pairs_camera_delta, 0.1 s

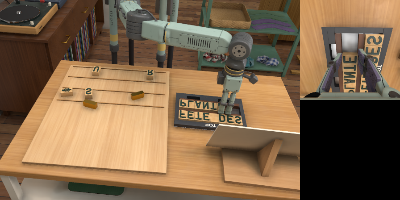R 274 17 1070, -4 76 65, -11 64 -76, 44. Base. Camera 728, 3 -77 -64

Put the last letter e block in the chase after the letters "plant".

position x=-2 y=+2 z=+2 rotation rx=-0.5 ry=+0.1 rz=+0.0 grip=-6 | base forward=+0 left=+0 turn_left=+0.0
